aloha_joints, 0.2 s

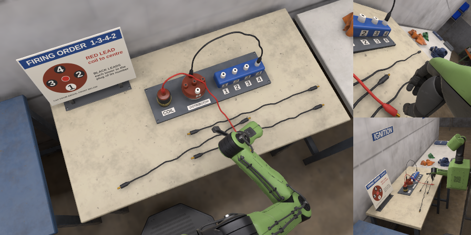R joints -10 44 127 -112 82, 352 -425 97, -4 -13 -99, 29 -95 11, 24, tips 15 27 124, 24 66 125, 6 66 126, -10 40 66. Torso joints 820. Base. Camera 174 -56 1242, 29 -12 -95, -39 -92 0
[-0.175, 0.775, 2.217, -1.950, 1.437, 0.25, 0.015, 0.027, 0.124, 0.024, 0.066, 0.125, 0.006, 0.066, 0.126, -0.010, 0.040, 0.066, 0.820, 0.000, 0.000, 0.000]

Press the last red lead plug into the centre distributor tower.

[-0.149, 0.727, 2.132, -1.931, 1.410, 0.25, 0.015, 0.027, 0.124, 0.023, 0.067, 0.125, 0.006, 0.067, 0.126, -0.010, 0.040, 0.065, 0.820, 0.000, 0.000, 0.000]
